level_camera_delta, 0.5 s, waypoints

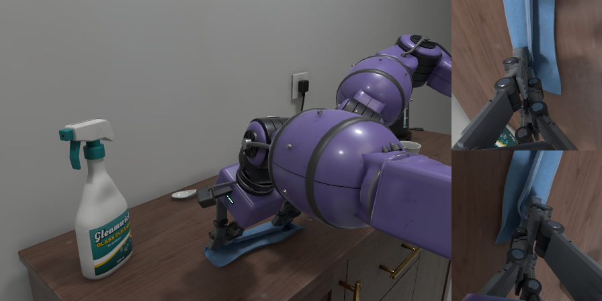R 122 380 710, -35 86 36, -53 -50 68, 0. L -3 379 630, -28 86 42, 55 50 -67, 0. Camera 419, -1 32 95, 100 2 0

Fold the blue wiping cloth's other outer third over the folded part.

R509495492494500493521 L506495489492499496524
